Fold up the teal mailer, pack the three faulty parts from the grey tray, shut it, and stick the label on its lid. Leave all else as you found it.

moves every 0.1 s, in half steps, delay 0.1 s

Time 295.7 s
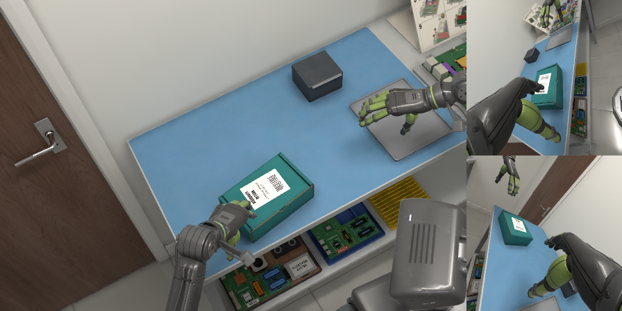C556 R561796463458591503410458506096t515488623i521606624m504606626r487607622l472605602e662791427 L468796395504600508453509412096t515512623i521396625m504393625r487393622l472399604e434786309

hold
hold
L501498496
hold
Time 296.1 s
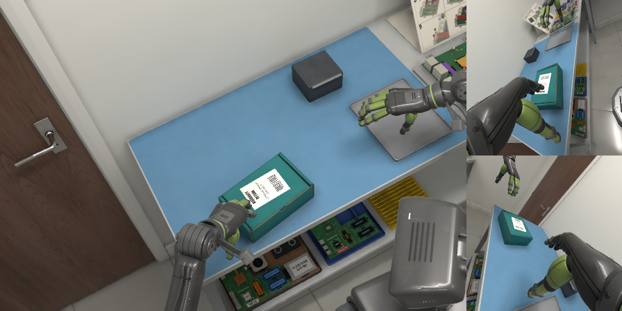C556 R561796464458591503409458506096t515488623i521606624m504606626r487607622l472605602e662791428 L468796396504600508452509412096t515512623i521396625m504393625r487393622l472399604e434786309

hold
L501498498
hold
hold
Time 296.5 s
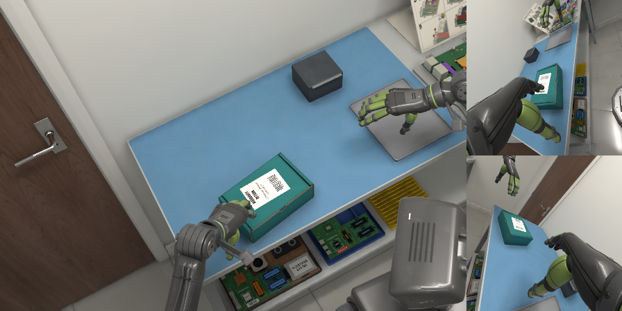C556 R561796464458591503409458506096t515488623i521606624m504606626r487607622l472605602e662791428 L468796395504600508452508412096t515512623i521396625m504393625r487393622l472399604e434786308

hold
hold
hold
hold
